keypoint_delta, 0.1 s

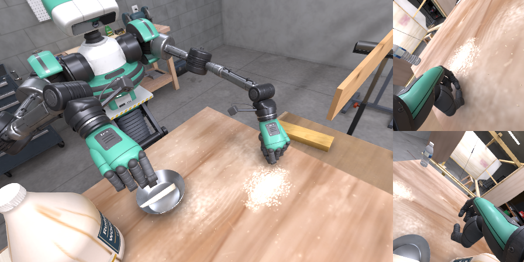R -155 337 240, 15 98 -15, 70 -21 -68, 10, tips 18 29 107, 17 65 108, 6 44 74, -10 40 66, -21 39 59. L 158 556 444, 1 100 0, -20 0 98, 0, tips 18 -36 106, 19 -53 108, 6 -44 65, -10 -41 59, -22 -41 53. Camera 872, -10 66 74, 99 15 0

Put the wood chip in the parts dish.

R501500500496501502502500496t500500500i500500500m500500500r500500500l500500500 L500495500499501504501501495t501496498i501504498m500499499r500499499l500500500
